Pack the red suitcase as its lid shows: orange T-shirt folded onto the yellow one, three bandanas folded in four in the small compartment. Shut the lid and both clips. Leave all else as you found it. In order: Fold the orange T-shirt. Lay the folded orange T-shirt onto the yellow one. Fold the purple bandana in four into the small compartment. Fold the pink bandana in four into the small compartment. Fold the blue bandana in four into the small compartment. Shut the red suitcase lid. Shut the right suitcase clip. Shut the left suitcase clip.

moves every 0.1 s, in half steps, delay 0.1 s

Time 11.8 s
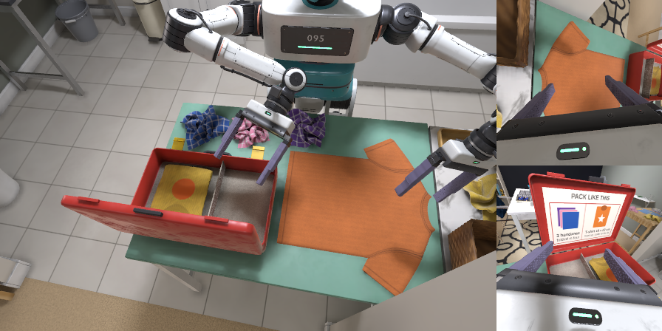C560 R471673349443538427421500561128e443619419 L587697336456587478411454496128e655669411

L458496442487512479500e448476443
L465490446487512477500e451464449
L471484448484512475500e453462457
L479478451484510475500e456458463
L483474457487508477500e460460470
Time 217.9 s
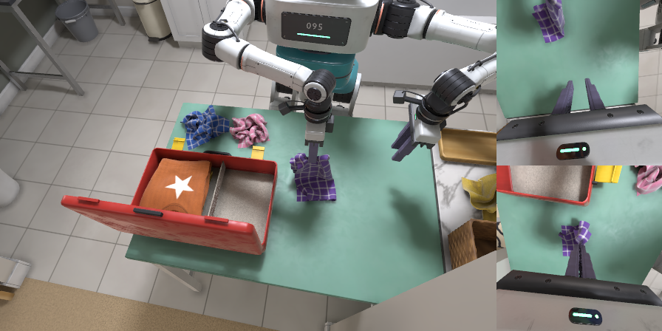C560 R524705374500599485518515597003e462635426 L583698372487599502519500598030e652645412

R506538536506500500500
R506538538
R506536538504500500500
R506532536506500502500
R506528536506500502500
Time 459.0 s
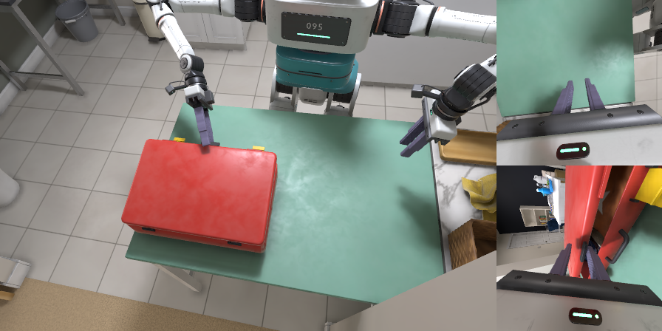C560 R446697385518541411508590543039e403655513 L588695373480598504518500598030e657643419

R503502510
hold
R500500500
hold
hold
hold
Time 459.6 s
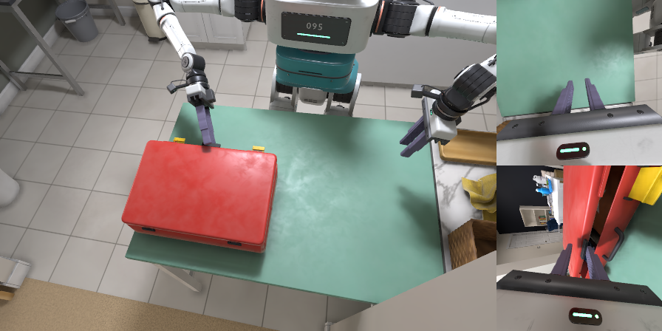C560 R446698388518542411508590543036e404656515 L588695373480598504518500598030e657643419

R500500500500500500503
R500504500
R500508500
R500508500
R502510502
R502510502
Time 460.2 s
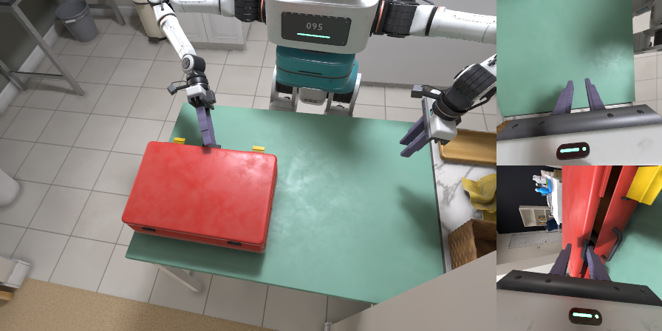C560 R446700388518542411508590543039e404656515 L588695373480598504518500598030e657643419

R502512502
R500510500498500500500
R500510500
R500512502
R500512502
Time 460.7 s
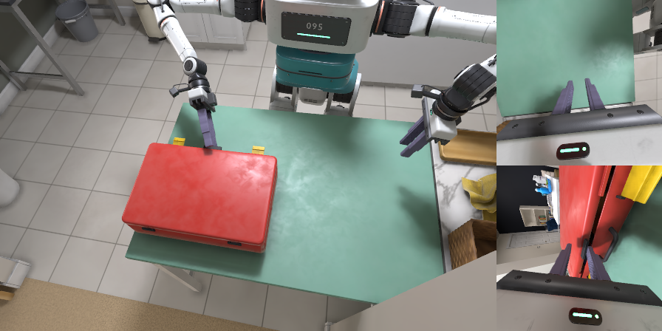C560 R447703388518541410508590543039e404657514 L588695373480598504518500598030e657643419

R500510500
R498510500
R498510500
R500510500
R500510500e500512502 Le502500500
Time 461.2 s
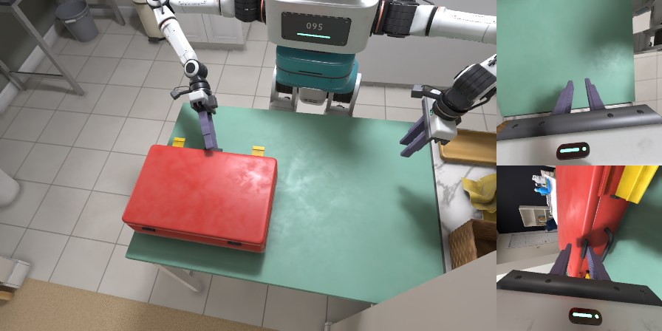C560 R446706388518541410508590543039e403657514 L588695373480598504518500598030e657643419

R500510502e502512504
R500510502e502512504 Le502500500
hold
hold
hold
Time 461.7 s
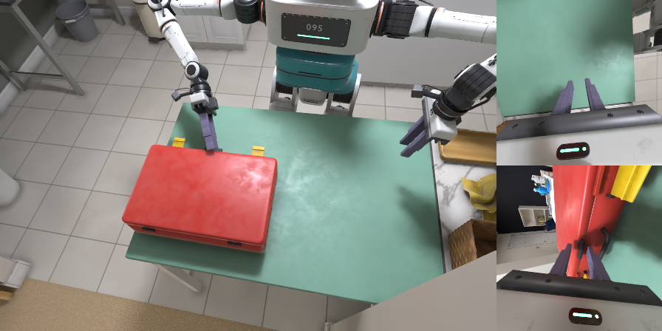C560 R447708388518541410508590543039e403659514 L588695373480598504518500598030e657643420

hold
R499496508 L476494501500502502530
R499490518502498500500 L450488501500502504500
R497488522 L436486502500500506500
R497490522502500500500 L434484502500500506500
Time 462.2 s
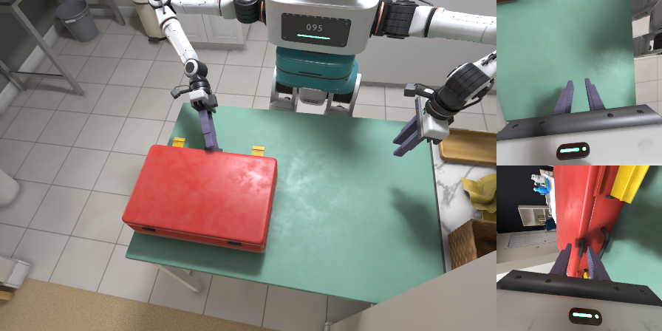C560 R446706391518542411508590543039e404659516 L581694373478597504519500598030e655641417

R497490522504500498500 L432484502502500506500
R493492522 L426486503502500508500e462474470
R493494522502500500500 L422486501500500508500
R493496520502500500461 L420486501500500508500
R489500521504502500500 L418488501500500508500
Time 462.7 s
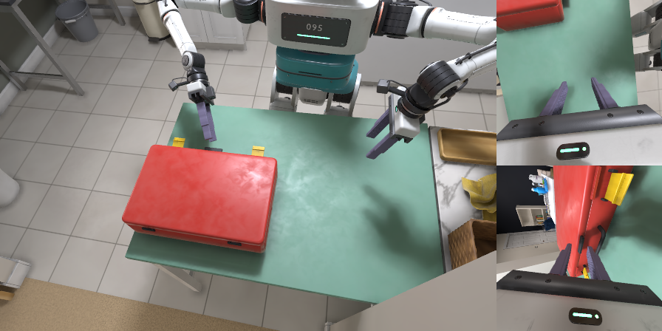C560 R445704397518544412509589546039e406657524 L561690374472596505519500598060e645635409

R485500521504502500500 L414488499500500508500e448480469
R483502521504502500500 L412490499502500508500e442480470
R481506521504502500500 L410492500502500508500e440484472
R479508521504502502500 L410494500500500508500e440488474
R475508524504502502500 L408496498500500508500e438492474
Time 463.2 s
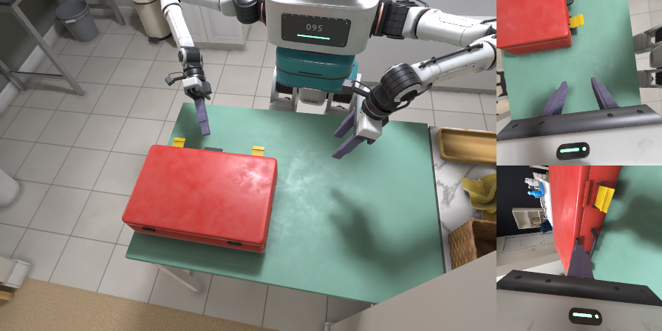C560 R440705403517547413510587549000e409656531 L537687373466594507519499598060e630630400

R473508522504502500500 L406498498501500510500e434496474
R473510520504502500500 L406500496501500510500e433498478
R471512518504502500500 L406502496500500508500e429500480
R471512516504502502500e509490513 L403504494500500508500e425504483
R473512514504502502500 L403506492500500508500e423508485
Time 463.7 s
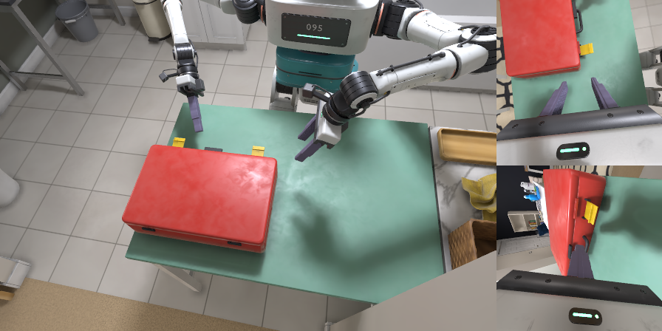C560 R433708408515550415510585552000e412651536 L511687372460591508519500598060e611628393

R475512512504502500500 L405506492500500508500e421510489
R475512512504502500500 L405508494500500508500e424510495
R477514509504502500500 L407508494500500508500
R476514507504502502500 L411510494500498508500
R476516507504502502500 L415510493500498508500
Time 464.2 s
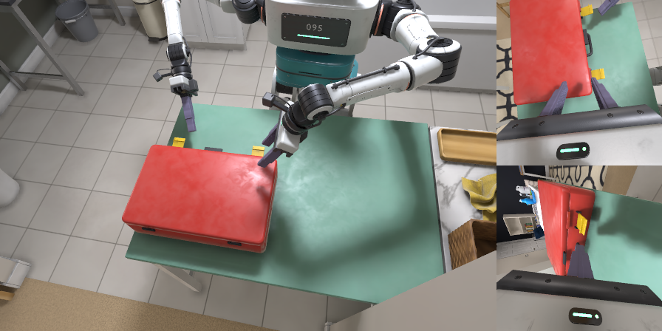C560 R426711411513553416511583555000e413649538 L486689370454588510520499598060e589631391

R477516509504502502500 L420512495500500508500
R479518509 L422512495500500508500
R480518507504502500500 L426518497e433522518
R480516505 L432522498498500506500e433520518
R482518505504502500500 L438528498e439526522
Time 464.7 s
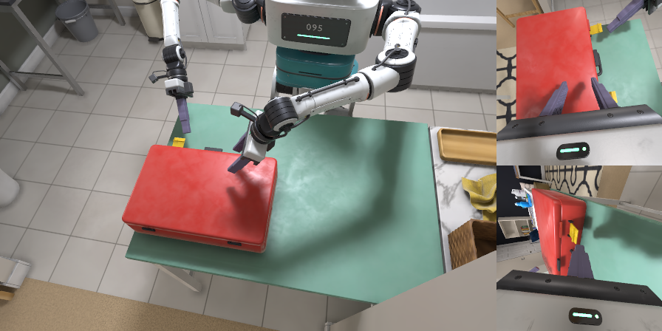C560 R420715413511556418511581557000e413649538 L464693369449586511520499598060e569638393

R482516503 L442534498500498504500e439534524
R484516503502502502500 L446538499500498504500e441534526
R486514503502502502500 L454534499
R490508503 L472520498
hold
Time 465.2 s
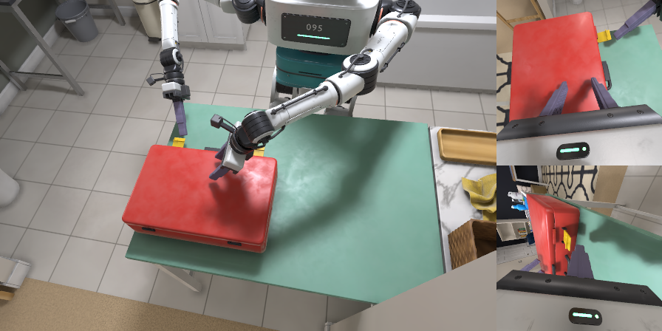C560 R416720414510558419511580559000e412650537 L450702369447584511519500598060e551647400

hold
hold
L500500500
hold
L500502500
L500508500500500502500
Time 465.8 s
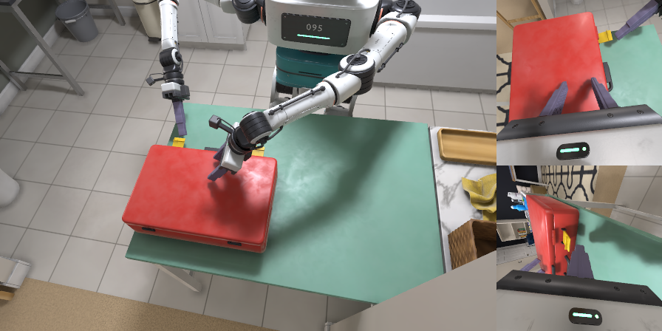C560 R416720414510558419511580559000e412650537 L450702369447584510519500598060e550648401

L500512500
L500512500
L498508500
hold
hold
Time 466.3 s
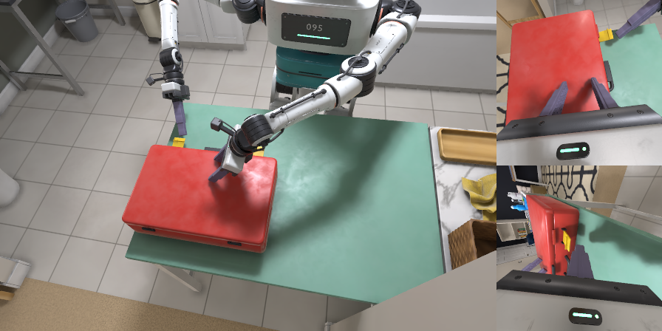C560 R416720414509558419511580559000e412650537 L450704369446583510519500598060e551649400

L500504500
L500510500
L500514500
L500520500
L500524500500500498500
L500526500
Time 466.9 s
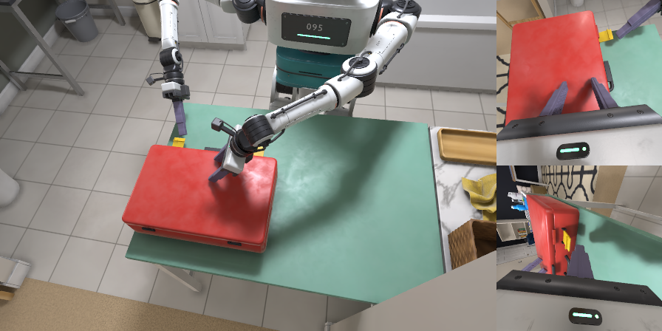C560 R416719414509558419511580559000e412650537 L450704369445583510519500598060e551649400

hold
L500528500
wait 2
R498504496 L500530500
R498506492
R497506488
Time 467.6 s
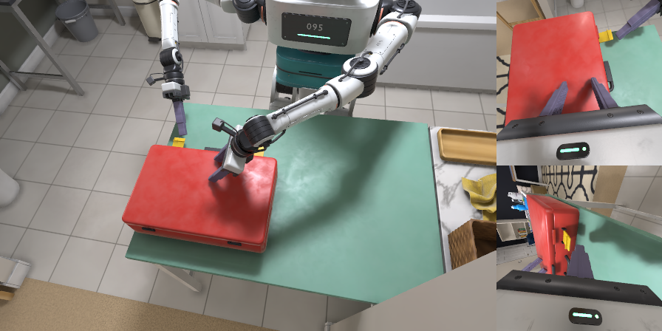C560 R416720414509558419511580559000e412650537 L450704369444582511519500598060e551650400

R495506488
R495506490
R497506490
R497506490
R495506490
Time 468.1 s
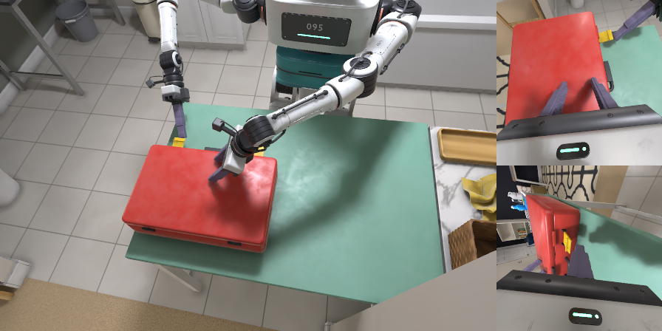C560 R416721412509558419511580559000e411650534 L450704369444582511519500598060e551650400

R495504490
R497504490
R498504492
R498504492
R496502492
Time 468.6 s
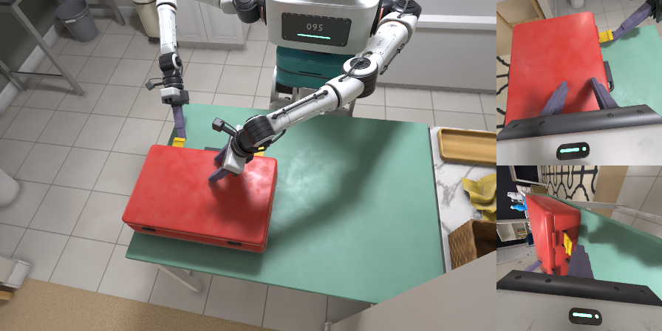C560 R415721410509558419511580559000e410651533 L450704369444582511519500598060e551650400

R496502494
R498502494
hold
hold
R498502496
R498498496
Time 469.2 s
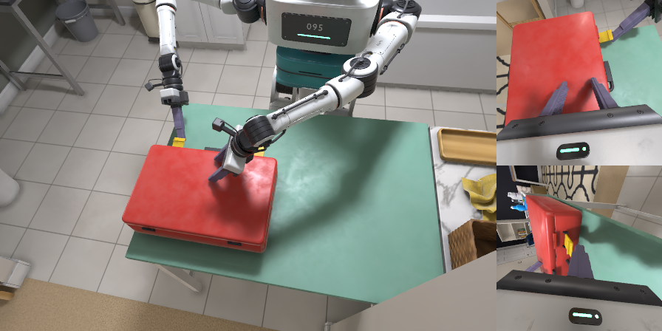C560 R415721409509558419511580559000e409652532 L450704369444582511519500598060e551650400

R498494496
R498494498
R500494498
R500494496
R498494496
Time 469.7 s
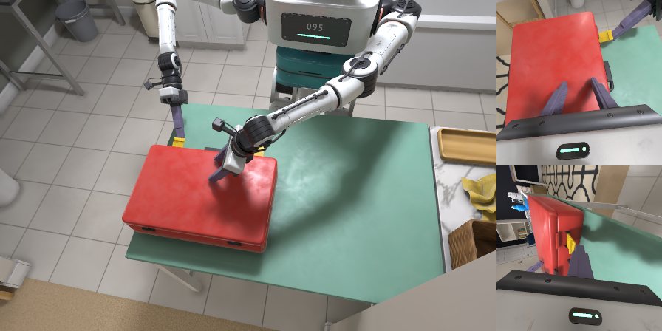C560 R415719409509558419511580559000e410651532 L450704369444582511519500598060e551650400

R496494496
R498496494
R498496494
R498496494
R498496496
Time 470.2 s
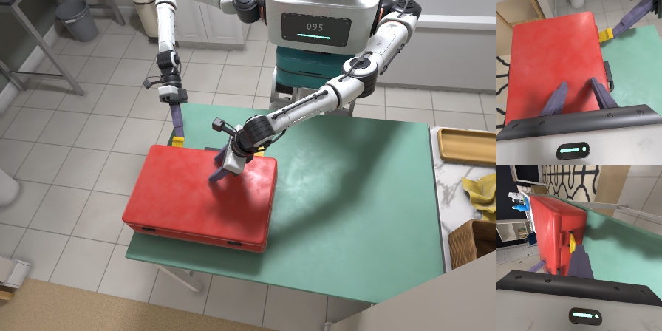C560 R415717408509558419511580559000e410651532 L450704369444582511519500598060e551650400

R498496496
R498498496
hold
R498502496
hold
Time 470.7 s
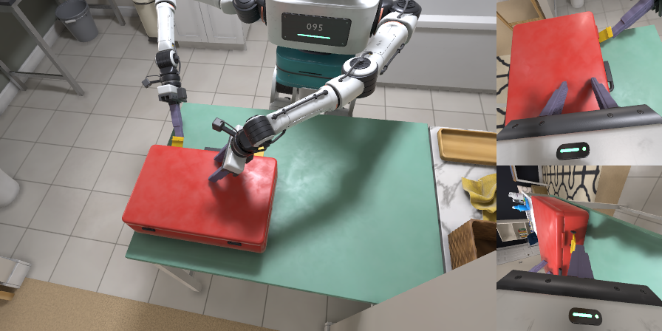C560 R415716408509558419511580559000e410651532 L450704369444582511519500598060e551650400

hold
hold
hold
R496506496
R496506494
hold
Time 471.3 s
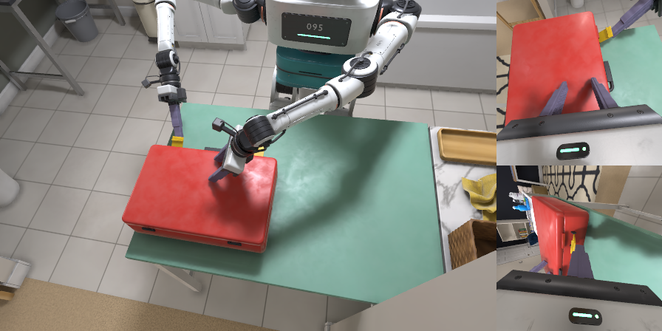C560 R415716407509558419511580559000e410651532 L450704369444582511519500598060e551650400

hold
hold
R500500498502500500500
R500496498
R498494496
R498496496
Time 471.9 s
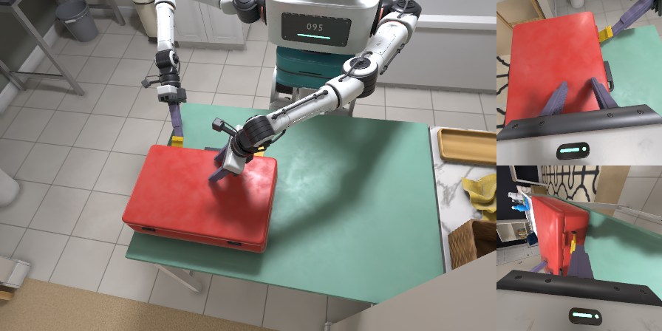C560 R415715407509559420511580559000e410651532 L450704369444582511519500598060e551650400

R498498494
R498496492
R498496492
R498496492
R498498492
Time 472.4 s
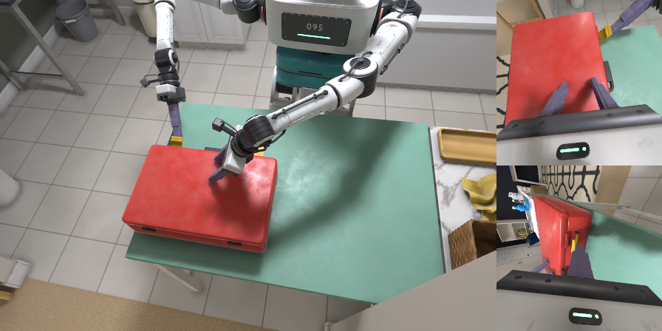C560 R415714406509559420511580559000e409652532 L450704369444582511519500598060e551650400

R496498492
R496498492
R498498492
R498498492
R498498492
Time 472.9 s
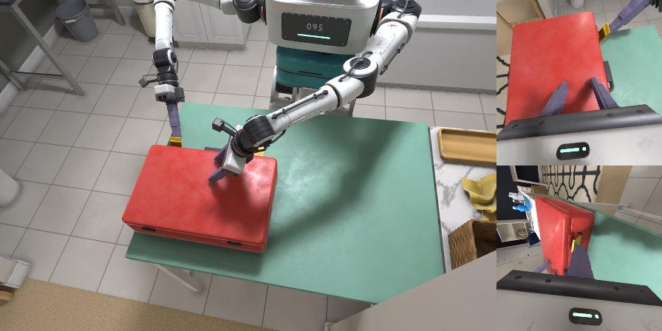C560 R414712405509559420511580560000e409652531 L450704369444582511519500598060e551650400

R498498492
R498500492
R497500490
R495500490
R496500492
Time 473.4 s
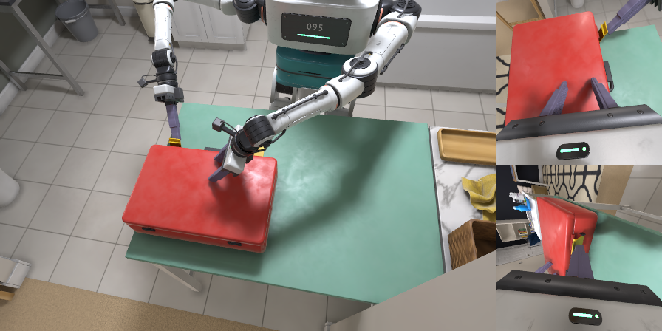C560 R414711403509559420511580559000e408653530 L450704369444582511519500598060e551650400

R498502492
R497502490
R497502490
R498502492
R498502492
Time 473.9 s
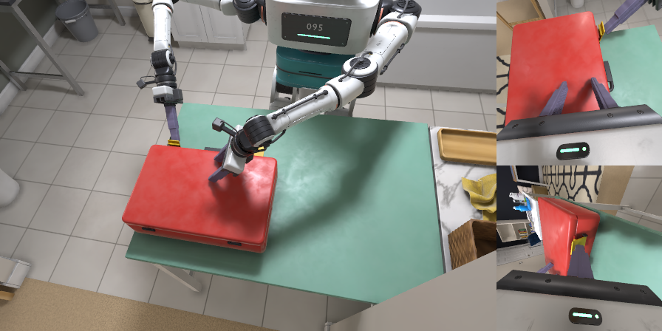C560 R414710401509559420511580559000e408653528 L450704369444582511519500598060e551650400

R495502490
R495502490
R497502490
R497502490
R495502488
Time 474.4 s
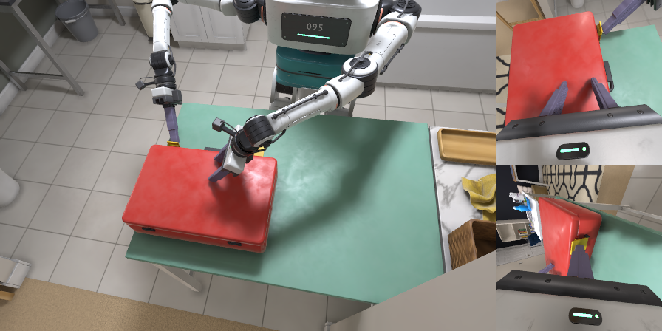C560 R413710400509559420511580560000e407654527 L450704369444582511519500598060e551650400

R495502488
hold
hold
R502498506
R507496522
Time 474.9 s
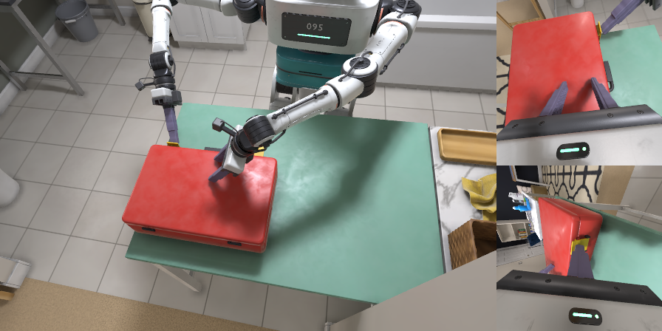C560 R413710399509559420511579560000e407654526 L450704369444582511519500598060e551650400

R514496529
R518496527500498498500
R525496518
R533496510500496496500
R542496503500494494500e503504510
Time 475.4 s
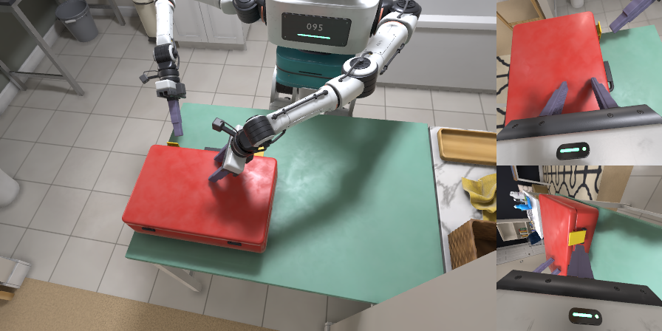C560 R418708406510558419511580559000e410651532 L450704369444582511519500598060e551650400

R546496499
R548498493498496496500
R544502491
R526502494500498498500
hold
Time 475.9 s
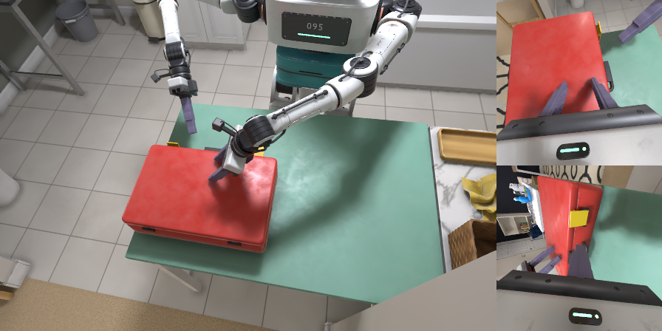C560 R430707406515557419512580558000e410651533 L450704369444582511519500598060e551650400

R500502498
hold
R502504496500498500500
R516504497500496498500
R534506498500494496500
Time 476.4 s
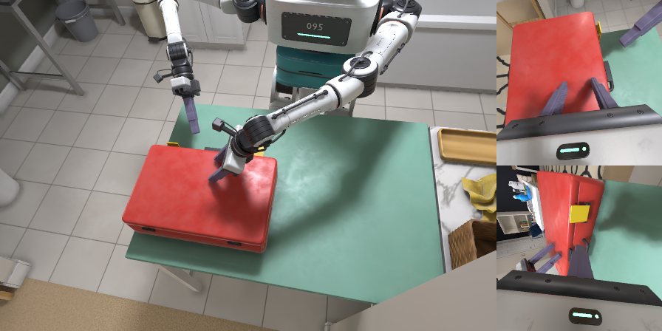C560 R432707406516557419511580559000e410652532 L450704369444582511519500598060e551650400

R546508497500492494500
R552508497500492492500
R556510499500490492500
R558512496500490492500
R562512496500488492500
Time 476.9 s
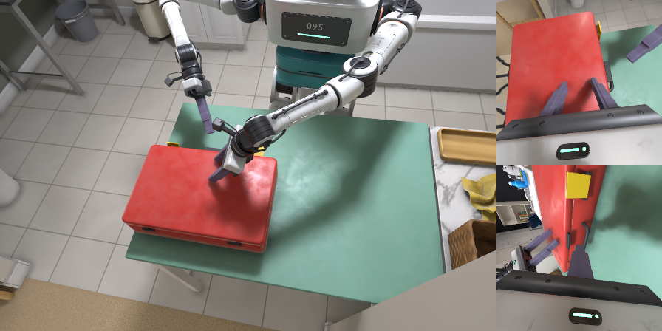C560 R446708406526555420511580559000e408652530 L450704369444582511519500598060e551650400

R564512496500488492500
R566514494500490492500
R566516494500490492500
R564516494500490492500
R562518496500490492500
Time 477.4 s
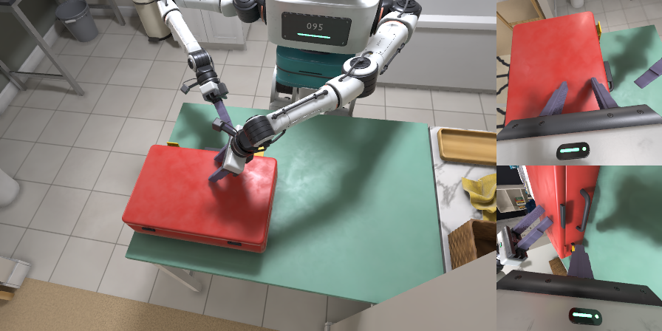C560 R464711405537552423511580559000e406656522 L450704369444582511519500598060e551650400

R560520494500490494500
R558522490500490494500
R553524489
R545524487500498496500
R539524484500498498500
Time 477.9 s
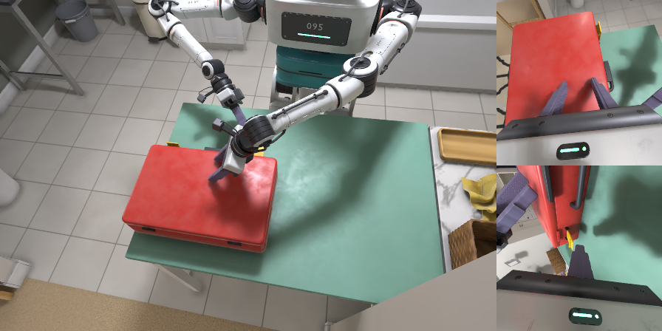C560 R480716403545549426511580559000e403662511 L450704369444582511519500598060e551650400

R531522482
R517514487500500500500
R504506494
hold
hold
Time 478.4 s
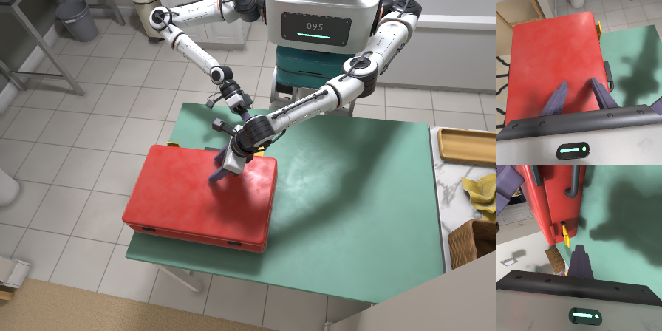C560 R485720401546549426511580559000e403669503 L450704369444582511519500598060e551650400

R498504496
R500504492
R499506488
R499506488
R499504488
R499504488
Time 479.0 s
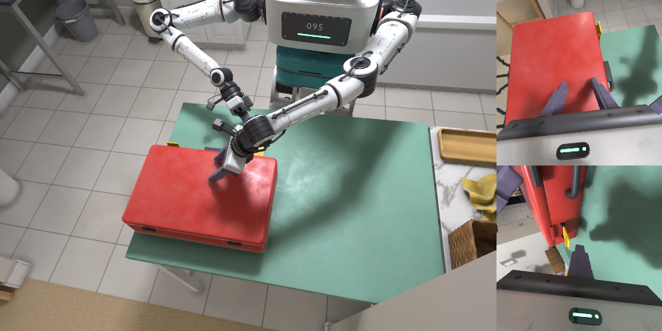C560 R486721399546549426511580559000e403670501 L450704369444582511519500598060e551650400

R497504490
R497504490
R499502490
R500502492
R498502494500502500500
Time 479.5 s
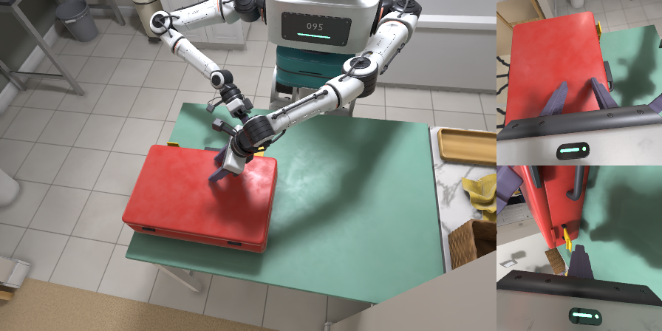C560 R486721397546549426511580559000e403671499 L450704369444582511519500598060e551650400

R498504494
R500502494
hold
R498498496
R498496498
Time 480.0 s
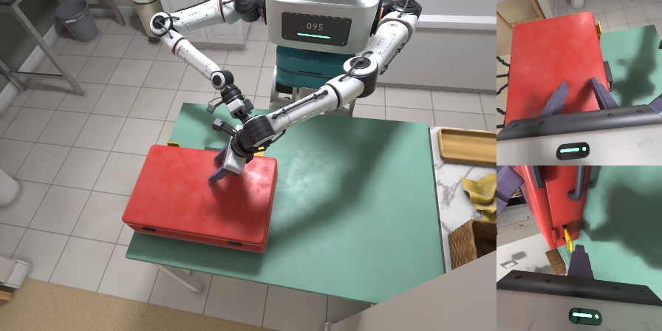C560 R486721396546549425511580559000e403671498 L450704369444582511519500598060e551650400

R498494498
R498492496
R498492496
R498494498
R498494496
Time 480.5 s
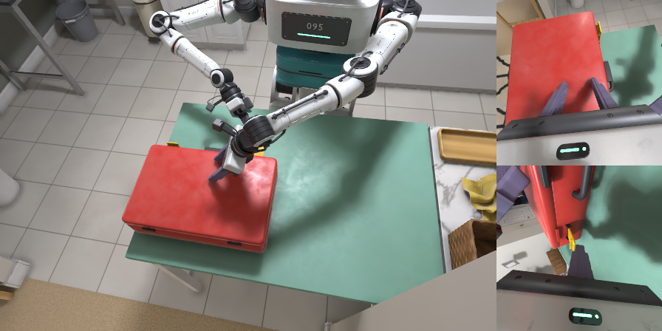C560 R486718396545549425511580559000e403670498 L450704369444582511519500598060e551650400

R498494494
R498494494
R498496496
R498496496
R498494494
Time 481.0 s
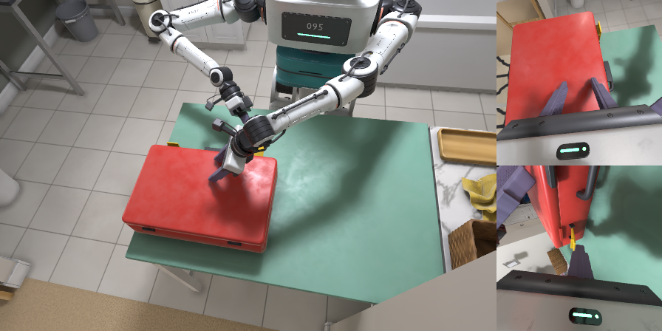C560 R486716395546549425511580559000e403669498 L450704369444582511519500598060e551650400

R498496494
hold
hold
R498502496
R498498494
R498494492e498488492
